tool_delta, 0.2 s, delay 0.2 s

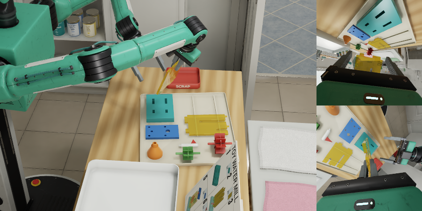R 56 1060 1619, -26 91 33, -76 -41 51, 7. L -34 1156 1715, 47 67 -58, 78 -1 63, 104. Base. Camera 2187, -1 61 79, 100 1 0

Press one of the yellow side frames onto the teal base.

R471526576527513456493 L530499463500543500500 B500500500
